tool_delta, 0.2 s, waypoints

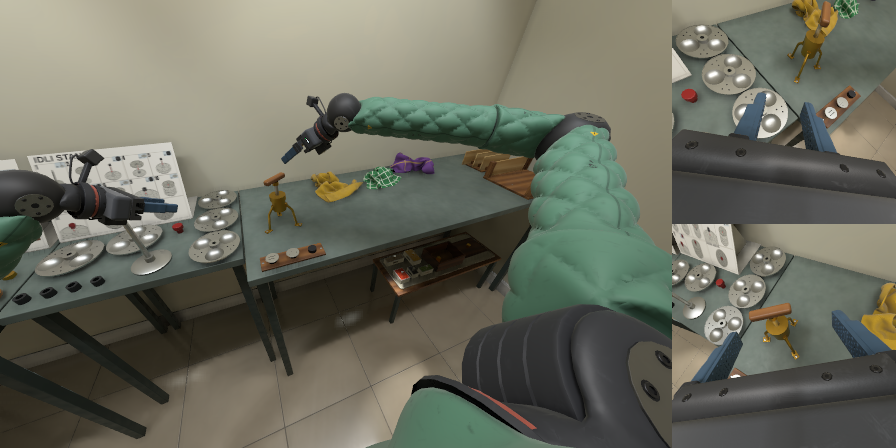R -118 250 698, -67 63 40, 51 0 86, 110. L -423 300 469, 38 54 75, 89 0 -45, 43. Camera 540, 0 60 80, 100 0 0

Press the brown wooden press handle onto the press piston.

done
